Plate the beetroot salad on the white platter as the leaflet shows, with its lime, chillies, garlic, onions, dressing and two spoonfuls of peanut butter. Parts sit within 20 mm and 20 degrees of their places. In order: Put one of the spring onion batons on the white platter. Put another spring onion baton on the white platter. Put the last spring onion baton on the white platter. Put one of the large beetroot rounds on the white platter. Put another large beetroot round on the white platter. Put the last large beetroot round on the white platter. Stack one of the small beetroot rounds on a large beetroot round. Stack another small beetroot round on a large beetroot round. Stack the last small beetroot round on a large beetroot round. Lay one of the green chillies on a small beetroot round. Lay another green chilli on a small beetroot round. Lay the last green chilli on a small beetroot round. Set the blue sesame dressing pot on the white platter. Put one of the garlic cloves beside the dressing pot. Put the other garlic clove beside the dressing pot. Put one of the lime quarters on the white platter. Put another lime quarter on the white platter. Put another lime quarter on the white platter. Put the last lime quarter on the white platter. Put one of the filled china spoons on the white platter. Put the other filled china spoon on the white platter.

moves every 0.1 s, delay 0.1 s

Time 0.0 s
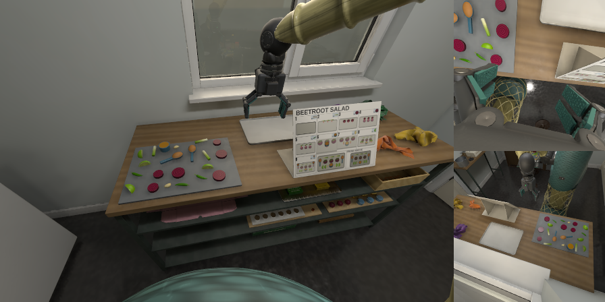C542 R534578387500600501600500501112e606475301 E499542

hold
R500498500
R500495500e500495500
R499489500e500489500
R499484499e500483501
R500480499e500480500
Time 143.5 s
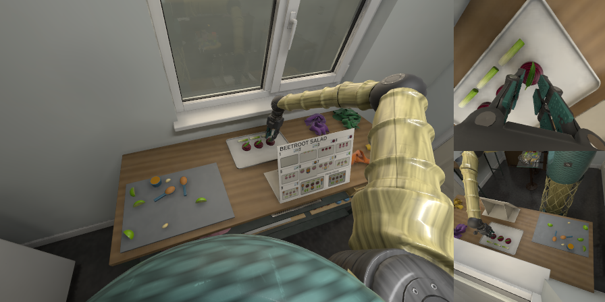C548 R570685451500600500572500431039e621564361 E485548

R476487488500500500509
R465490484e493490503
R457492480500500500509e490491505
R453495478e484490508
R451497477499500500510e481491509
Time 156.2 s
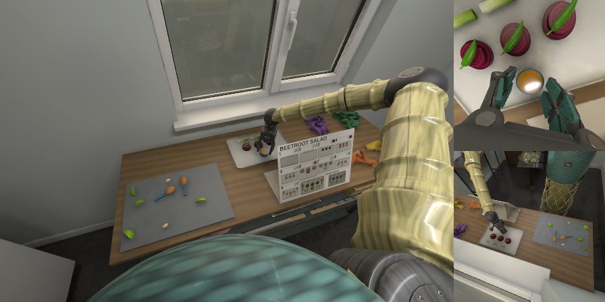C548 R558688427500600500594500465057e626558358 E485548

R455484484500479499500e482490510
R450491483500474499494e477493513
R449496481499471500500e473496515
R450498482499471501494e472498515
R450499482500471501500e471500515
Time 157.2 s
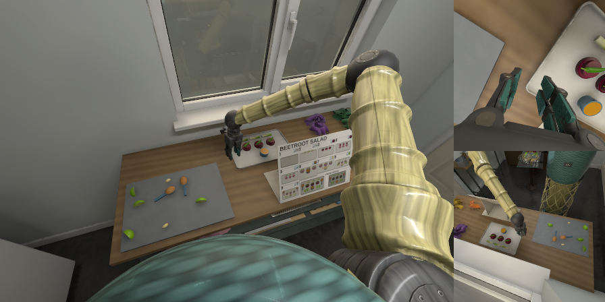C548 R507680408501600500582499558040e598553371 E485548

R450500482500471500497e463502511
R449500481500471500500e460506511
R449500481499471500500e461504509
R449499482500471501500e459505508
R450500482500471501500e458507507
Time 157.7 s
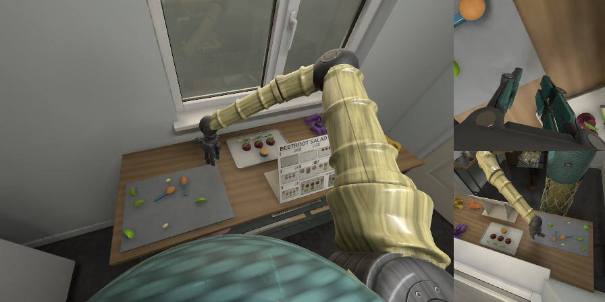C548 R479680398500600500539500592037e576555377 E485548

R450499482500471501500e459505505
R450500482500471500500e458508504
R449500482500471500500e457508502
R450501482500471501500e458510501
R450501482500471501500e457509499
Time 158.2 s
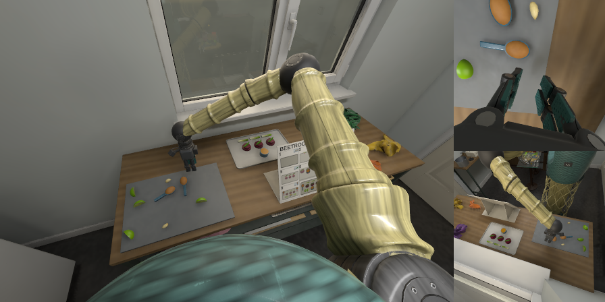C548 R449680387501600500478500598037e548559380 E485548

R452503483500472501500e458512498
R456507484500475500500e463515497
R464508487500482500500
R472510490500488501500
R482511493501494501500
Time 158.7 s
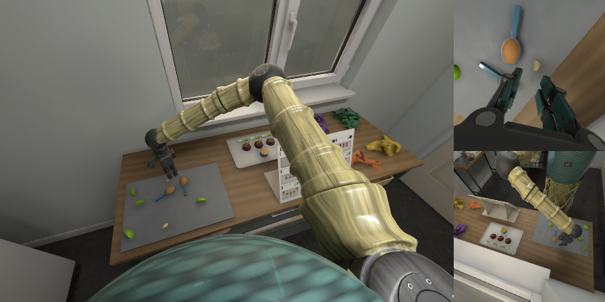C548 R426683379501600499438501579037e528566378 E485548

R490512496501498501500
R495511498500499501500
R499509500e498508500
R500505500e500505500
Re501503501
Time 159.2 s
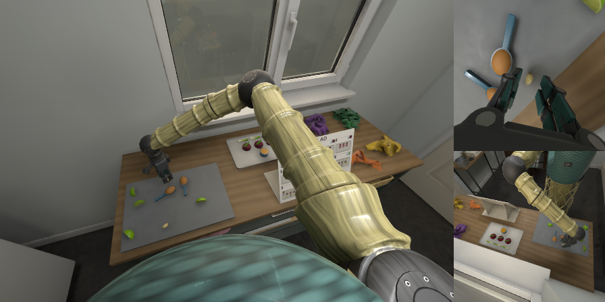C548 R421689378500600500435500576037e525569377 E485548

hold
hold
hold
hold
hold
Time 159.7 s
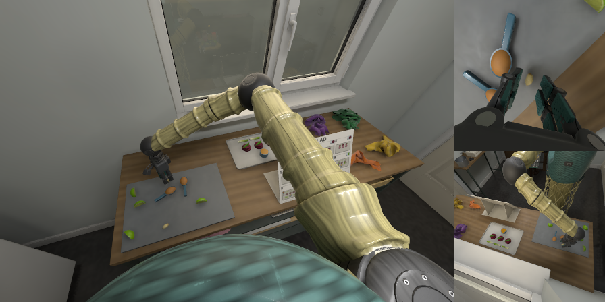C548 R421690378500600500435500576037e525571377 E485548

R501500500
hold
R500500500
hold
hold
R500494500500500500489
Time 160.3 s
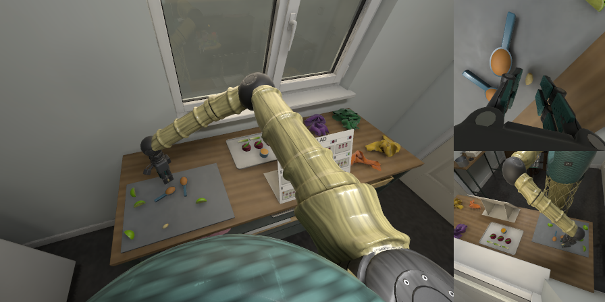C548 R422690378500600500435500576037e525571377 E485548

R500489500500500500462
R500483500
R499481500
R498493502e500498500
R498510502e498509500
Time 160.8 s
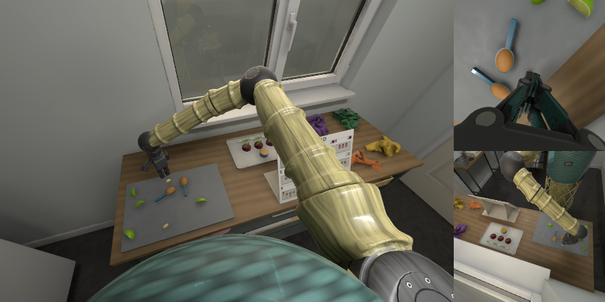C548 R421683378499600500435500576000e526566377 E485548

R499519502e497514500
R499520501e497515500
R500517500
R500514499
R500510499
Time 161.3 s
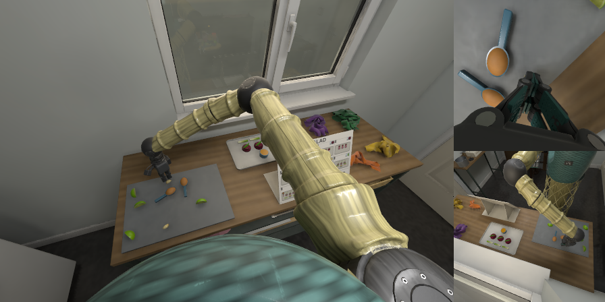C548 R421694379500600500435500576000e524574377 E485548

R500508500
R500506500
R500504499
hold
R500503500
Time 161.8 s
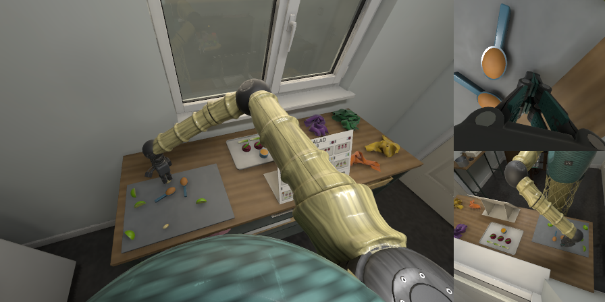C548 R421697379500600500435500576000e523576377 E485548

hold
hold
R499501500
R499500501
R498500502
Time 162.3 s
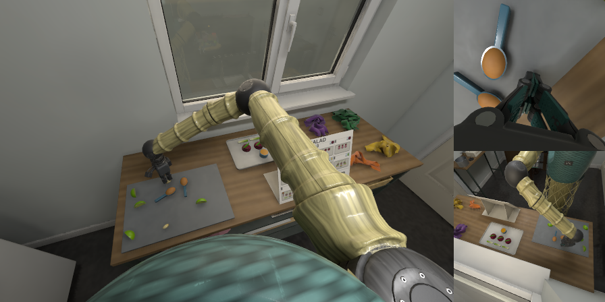C548 R421697379500600500435500576000e523576377 E485548

R497500503
R497501503
R497501503
R498500502
R499500501
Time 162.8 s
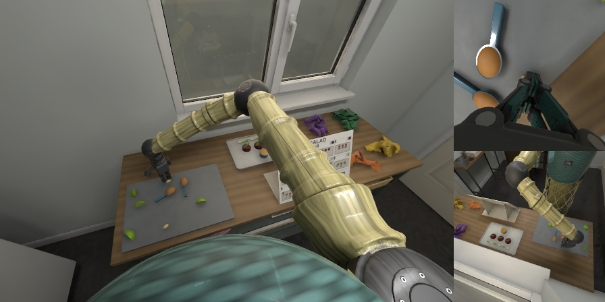C548 R419697380500600500435500576000e522576377 E485548

R500499501
hold
R500498500
R500497500
R500496500
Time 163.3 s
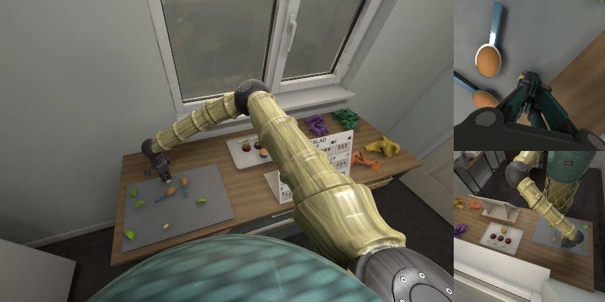C548 R419696380500600500435500576000e522576377 E485548

R500494499
R501490498
R502487498500500500530e505491501
R502481498e505488501
R502476497500500500537e506485501
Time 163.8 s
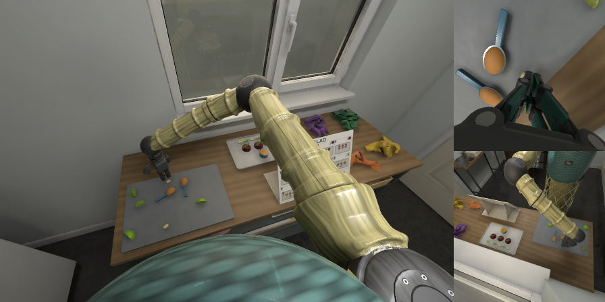C548 R420690380500600500435500576021e524571377 E485548

R502477497e506487501
R502483498e503489500
R501491498e501494500
Re500499500
hold
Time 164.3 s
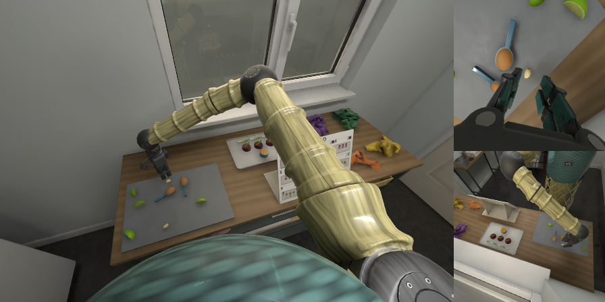C548 R421682379499600500435500576038e526566377 E485548

hold
R496499497500501500471
R493502493500501500462
R492509492500502499500
R494516494e492513499
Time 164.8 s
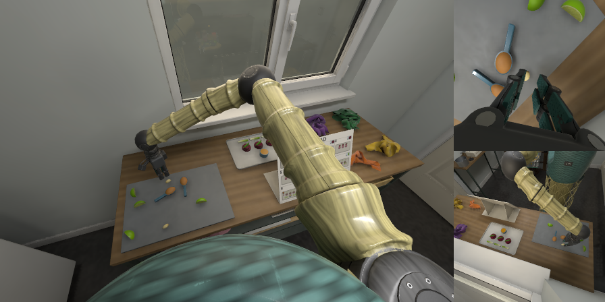C548 R419682377500600500436500577014e524565377 E485548

R496520496500502500500
R499520498
R500518499
R500514500
R500510500
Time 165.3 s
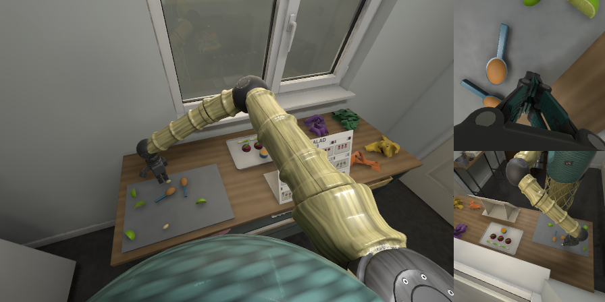C548 R417693376500600500438500578000e520573376 E485548

R500507500
R500505500
R500503499e501504501
R500502499e502503501
R500501500500501500500e500501500
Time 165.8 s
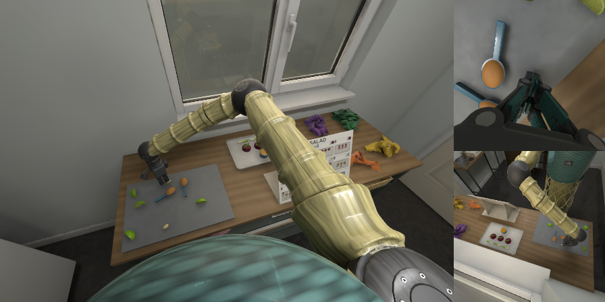C548 R418696376500600500438500578000e520575376 E485548

Re499500500
hold
hold
hold
R500501500
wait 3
R499501500
R499500501
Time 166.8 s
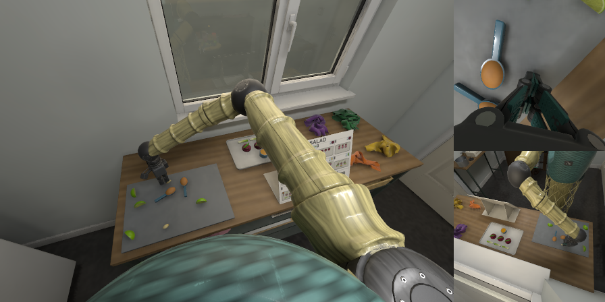C548 R417696376500600500439500579000e519575376 E485548

R498500503
R497501504
R497501504
R497502503
R497502503
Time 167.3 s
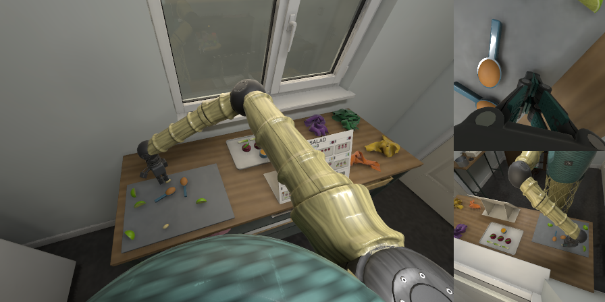C548 R416696377500600500439500579000e518576376 E485548

hold
hold
hold
R500501501
R499501502
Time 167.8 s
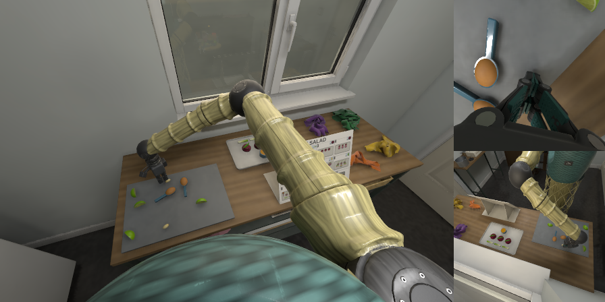C548 R415696378500600500439500579000e518576376 E485548

hold
R500501500
hold
hold
hold
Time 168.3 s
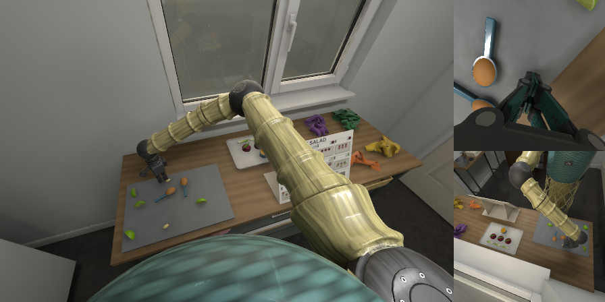C548 R415696379500600500439500579000e518576376 E485548

hold
hold
R500500500
R500499500
R500498500
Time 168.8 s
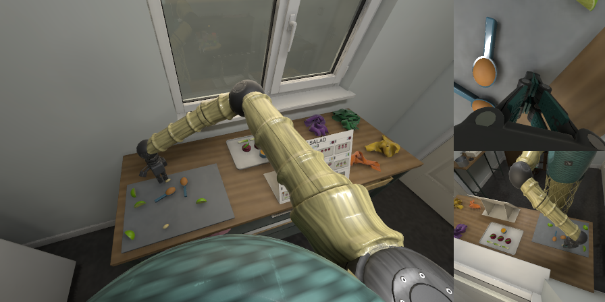C548 R415696379500600500439500579000e518576376 E485548

R500496499
R501493499500500500530e504498502
R505491501
R509491502500500500539
R511489501
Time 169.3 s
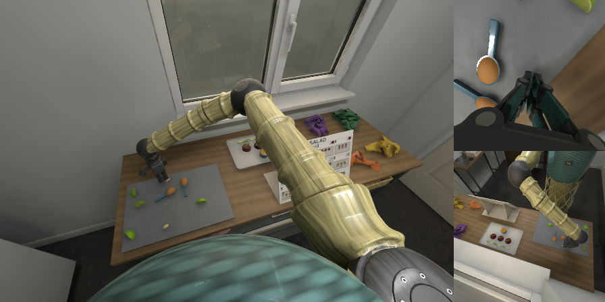C548 R417693379500600500439500579023e521574376 E485548

R510487500
R506489501
R503494500
hold
hold
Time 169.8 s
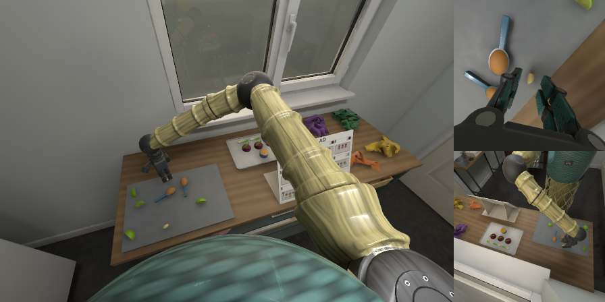C548 R420689379500600500438500579039e524570377 E485548

hold
R499493500500499500473e504500501
R498488500500499500461e502494500
R492488500e494493498
R486495498500499500500e488500497
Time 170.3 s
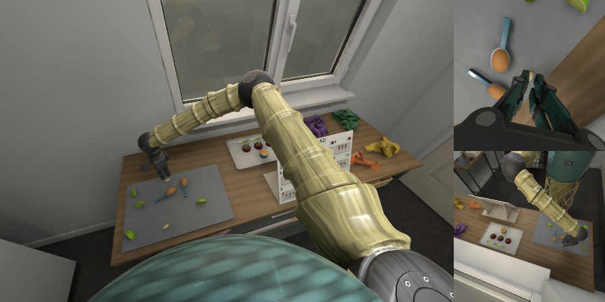C548 R419684379500600500438500578000e523567377 E485548

R486507499500498500500e489510498
R493522499
R498525500
R500520500
R500513500
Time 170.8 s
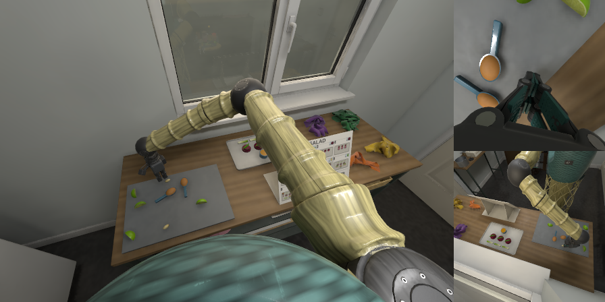C548 R415694379500600499436501577000e519575376 E485548

R500510499
R500507499e501506500
R501504500e502504501
Re501501500
hold
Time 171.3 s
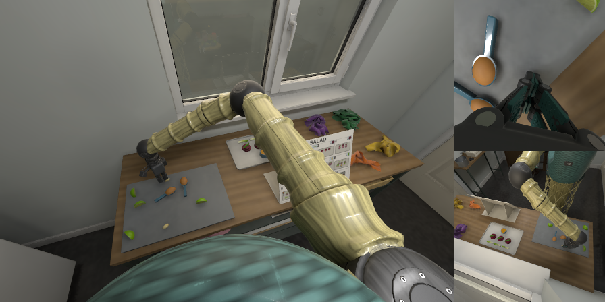C548 R415695379500600500436500577000e518575376 E485548

hold
R499501500
hold
hold
R501501499
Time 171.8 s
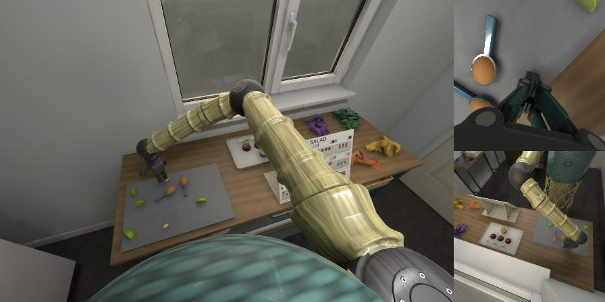C548 R415695379500600500436500577000e518576376 E485548

R502500498
R503500497
R503500496
R503501496
R502501497
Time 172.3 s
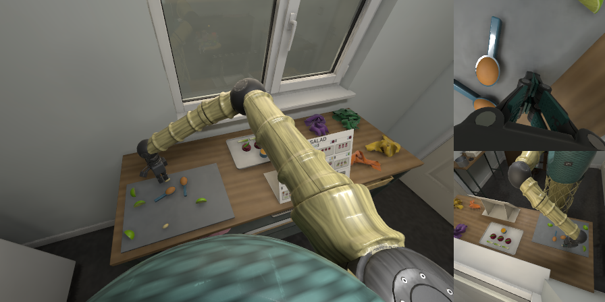C548 R416695378500600500436500577000e519575376 E485548

R502501498
R501501499
hold
hold
hold
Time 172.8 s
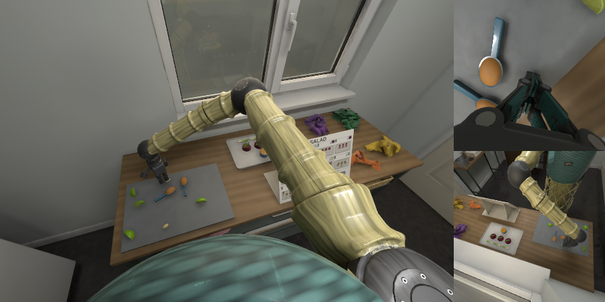C548 R417695377500600500436500577000e519574376 E485548

hold
R500500500
R500499500
R499498500
R499496500
